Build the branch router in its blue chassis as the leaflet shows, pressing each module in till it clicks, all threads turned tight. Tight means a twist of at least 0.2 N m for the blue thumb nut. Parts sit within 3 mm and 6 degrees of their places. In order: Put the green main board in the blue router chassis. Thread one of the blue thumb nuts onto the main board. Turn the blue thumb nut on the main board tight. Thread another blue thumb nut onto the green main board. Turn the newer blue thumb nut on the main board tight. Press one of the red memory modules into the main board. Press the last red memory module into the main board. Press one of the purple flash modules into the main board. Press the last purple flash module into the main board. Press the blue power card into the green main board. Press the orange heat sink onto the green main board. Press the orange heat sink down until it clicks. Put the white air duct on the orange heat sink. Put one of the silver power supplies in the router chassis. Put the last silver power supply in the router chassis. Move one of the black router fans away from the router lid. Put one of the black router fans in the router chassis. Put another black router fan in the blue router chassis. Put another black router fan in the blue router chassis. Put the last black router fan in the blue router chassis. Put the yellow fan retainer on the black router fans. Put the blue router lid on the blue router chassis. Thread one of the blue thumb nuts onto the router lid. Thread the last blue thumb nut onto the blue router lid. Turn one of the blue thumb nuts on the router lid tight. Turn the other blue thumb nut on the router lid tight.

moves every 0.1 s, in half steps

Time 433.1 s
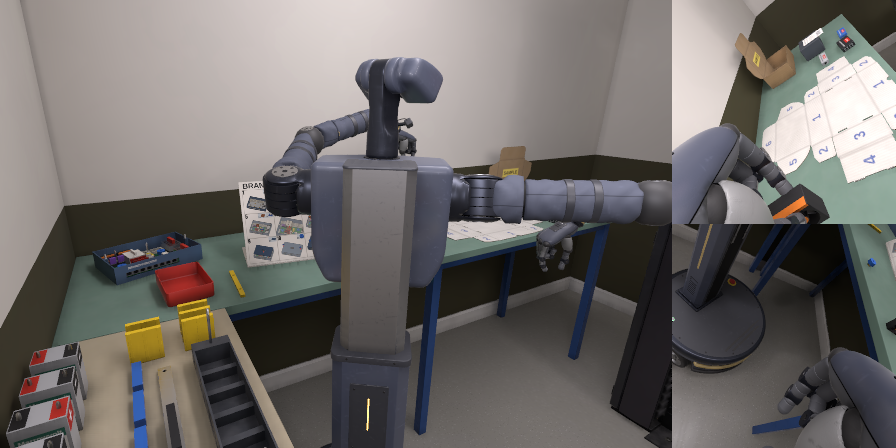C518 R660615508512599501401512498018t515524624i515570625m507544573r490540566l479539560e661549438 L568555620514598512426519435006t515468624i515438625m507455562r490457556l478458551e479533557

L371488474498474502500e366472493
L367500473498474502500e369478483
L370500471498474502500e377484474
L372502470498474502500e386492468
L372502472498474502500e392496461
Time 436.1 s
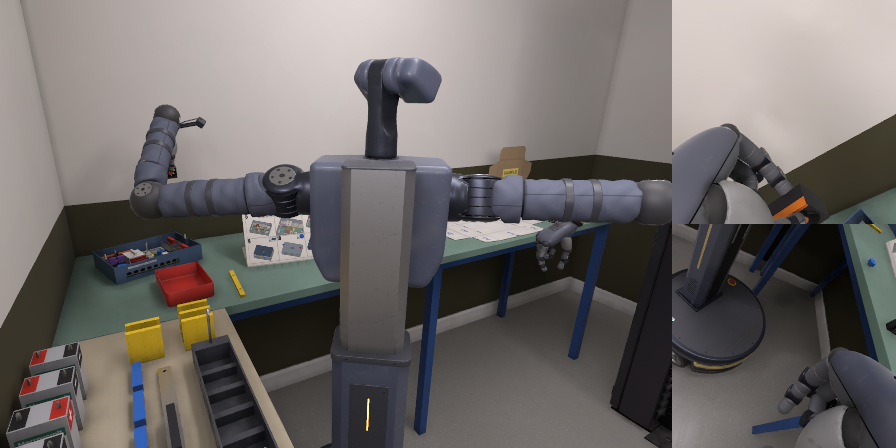C518 R660615508512599501401512498018t515524624i515570625m507544573r490540566l479539560e661549438 L358555572488597522557524422006t515468624i515438625m507455562r490457556l478458551e389561478

L373502474506472500500e500502506
L377508474504474500500e501504508
L395526479504480502500
L423552485504484502500
L453574489
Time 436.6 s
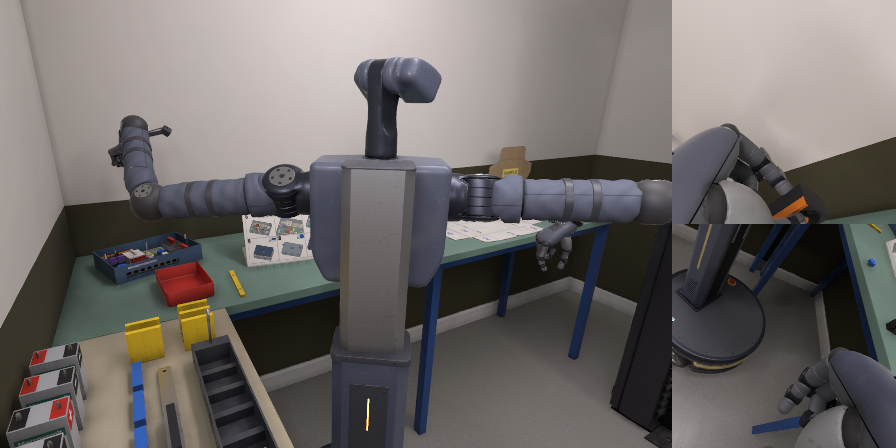C518 R660615508512599501401513498018t515524624i515570625m507544573r490540566l479539560e661549438 L331563566484596522571527435006t515468624i515438625m507455562r490457556l478458551e389561478

L482584497502496500500
L498568500
L502534500
hold
hold
hold
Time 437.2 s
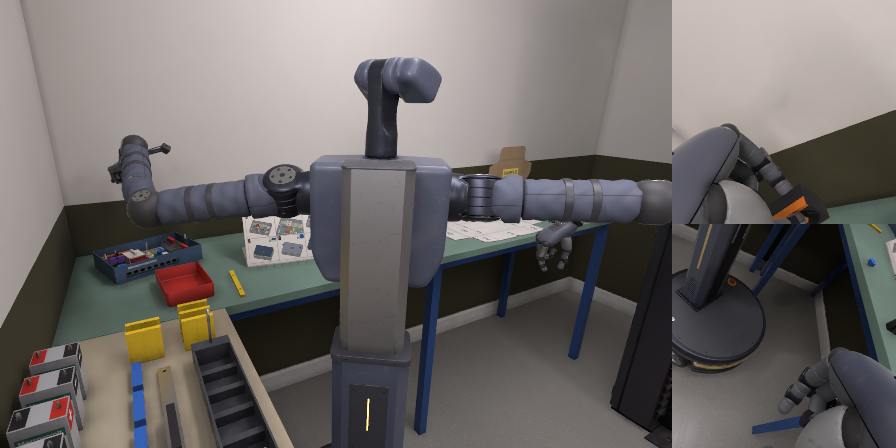C518 R660615508512599501401512498018t515524624i515570625m507544573r490540566l479539560e661549438 L330575565484596523572527436006t515468624i515438625m507455562r490457556l478458551e389564472

hold
L500536500e503514492
L500574500
L498594500
L500592500
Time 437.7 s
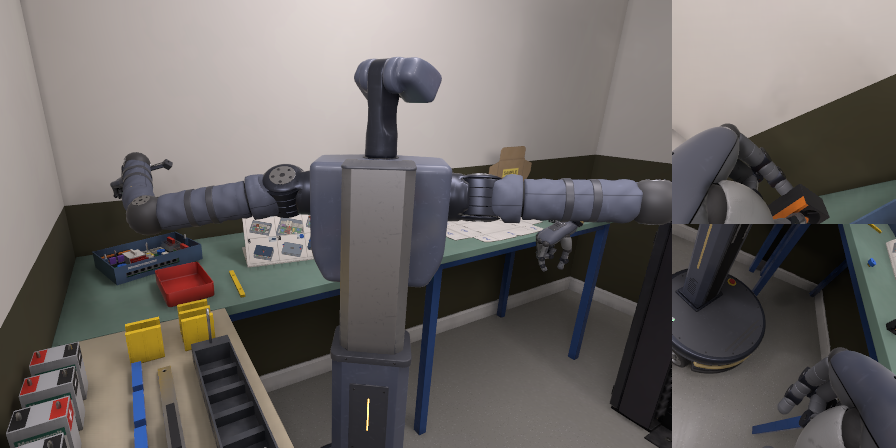C518 R660615508512599501401513498018t515524624i515570625m507544573r490540566l479539560e661548438 L330590566484596523572527436006t515468624i515438625m507455562r490457556l478458551e390567469

L500592500e505516484
L502590500e505516488
L500590500e502512494
L500586500e502508498
L500570500
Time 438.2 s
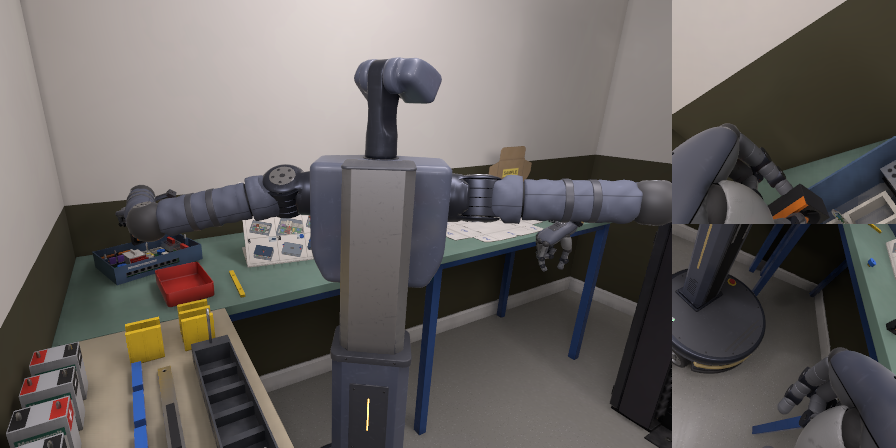C518 R660615508512599501401513498018t515524624i515570625m507544573r490540566l479539560e661549438 L330614566484596523572527436006t515468624i515438625m507455562r490457556l478458551e391570467

L500550500
L500526498
hold
hold
hold
L502504500
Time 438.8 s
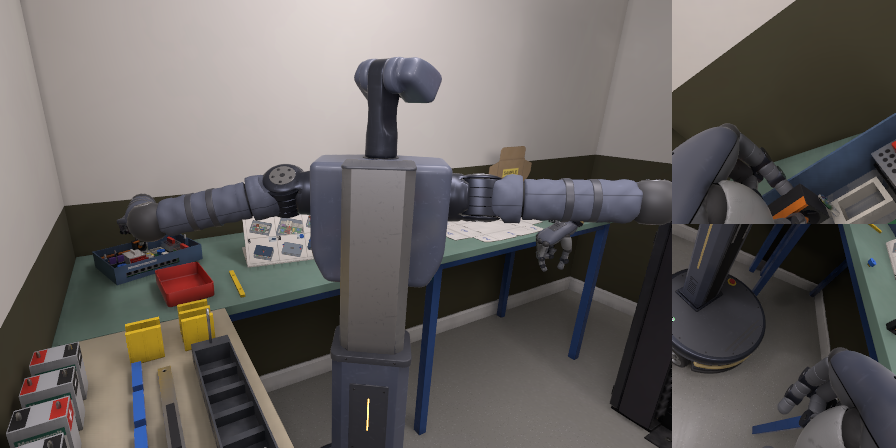C518 R660615508512599501401513498018t515524624i515570625m507544573r490540566l479539560e661549438 L330619565484596523572527436006t515468624i515438625m507455562r490457556l478458551e391571467

L502508500500498502500
L500510500
L500510500500500500500
L500506500
L500504500
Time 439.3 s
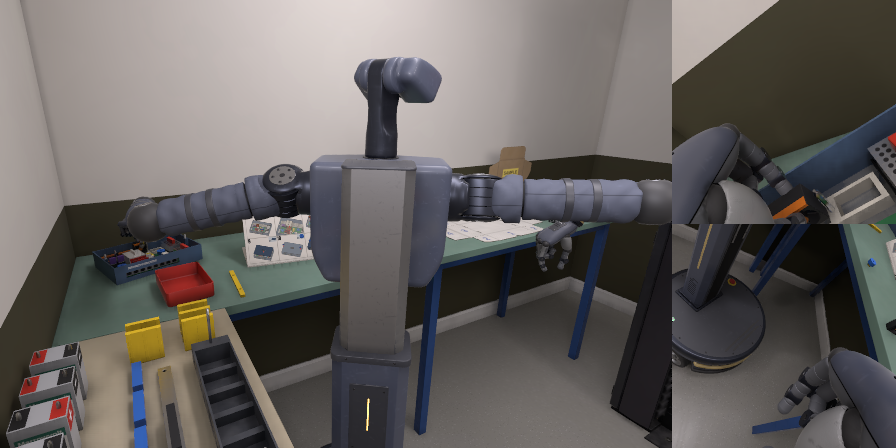C518 R660615508512599501401513498018t515524624i515570625m507544573r490540566l479539560e661549438 L330621565484596523572527436006t515468624i515438625m507455562r490457556l478458551e391571467

L498502498
hold
L500502500494500506500
L504502502489500509500
L506502502
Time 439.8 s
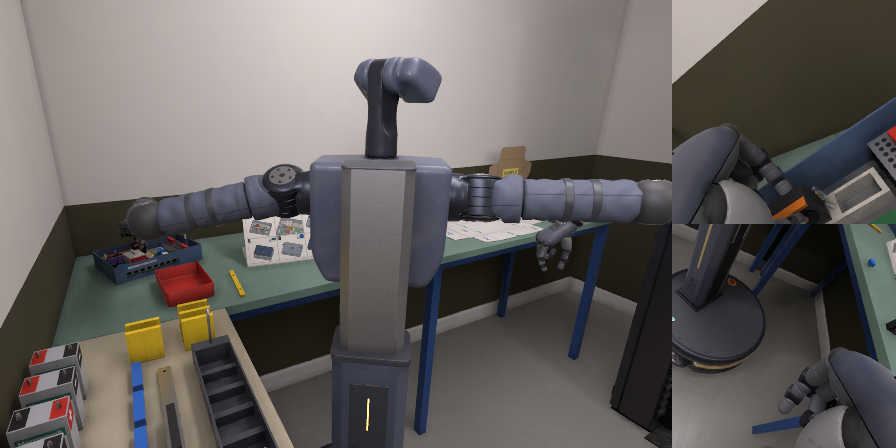C518 R660615508513599501401513498018t515524624i515570625m507544573r490540566l479539560e661549438 L330622565480596519571527435006t515468624i515438625m507455562r490457556l478458551e391570468

L504500500498500504500
L504500498
L502500498498500500500
L498500500494500494500
L496500506489500489500
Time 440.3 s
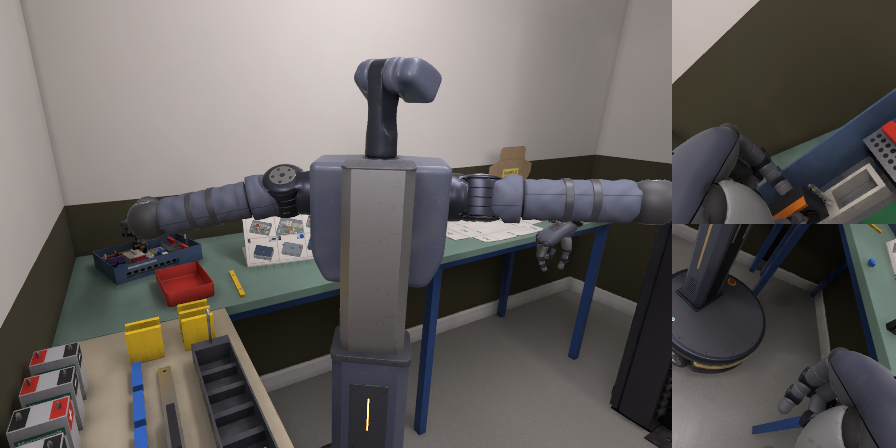C518 R660615508512599501401513498018t515524624i515570625m507544573r490540566l479539560e661549438 L330622565481597516571525434006t515468624i515438625m507455562r490457556l478458551e390569469

L495502508487500487500
L495504508489500487500
L496504504493500491500
L498506502
L498512500
